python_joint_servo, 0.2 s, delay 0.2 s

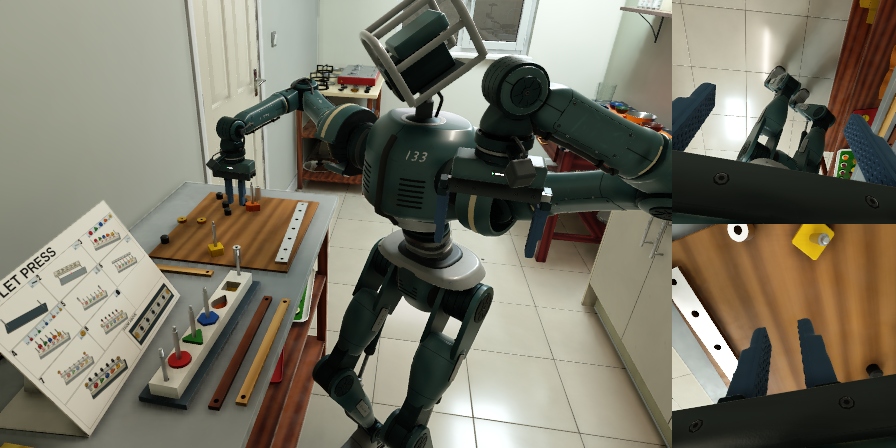R joints 69 115 -75 127 -85 80 -21, 241 -470 163, 1 1 -100, 55 -83 0, 25. L joints 157 66 -120 104 -57 115 -111, 336 351 424, 0 0 -100, 50 -86 0, 110. Torso joints 394. Base. Camera 874 621 740, -61 -64 -47, -74 68 3
right.servo_j([1.198, 2.013, -1.308, 2.219, -1.484, 1.403, -0.364])
right.gripper.move(0.025)
left.servo_j([2.732, 1.146, -2.095, 1.813, -0.993, 2.004, -1.941])
left.gripper.move(0.110)
torso.move(0.394)
base.move(0.000, 0.000, 0.000)

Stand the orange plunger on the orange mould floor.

right.servo_j([1.226, 2.241, -1.441, 2.095, -1.453, 1.339, -0.715])
left.servo_j([2.732, 1.149, -2.096, 1.818, -0.995, 2.002, -1.939])
torso.move(0.396)
